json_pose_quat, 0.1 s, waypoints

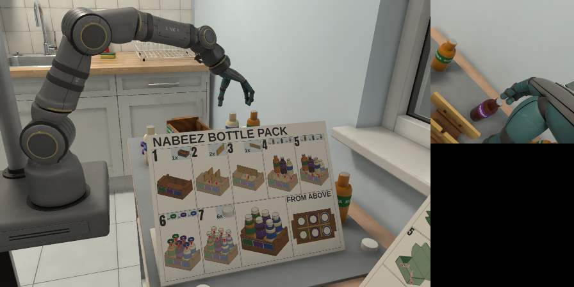R 567 130 242, 1 0 -100, 100 0 1, 76, tips 13 -5 104, 18 83 105, 3 84 105. Base. Camera 219 -839 540, 26 88 -39, 96 -28 2
{"arm": {"position": [0.567, 0.130, 0.242], "rotation": [0.003, 0.707, 0.707, 0.002], "gripper": 0.076, "thumb": [0.013, -0.005, 0.104], "index": [0.018, 0.083, 0.105], "middle": [0.003, 0.084, 0.105]}, "base": [0.000, 0.000, 0.000]}

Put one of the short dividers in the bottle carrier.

{"arm": {"position": [0.567, 0.131, 0.174], "rotation": [0.000, 0.707, 0.707, -0.003], "gripper": 0.053, "thumb": [0.013, 0.008, 0.104], "index": [0.018, 0.071, 0.105], "middle": [0.003, 0.072, 0.105]}}
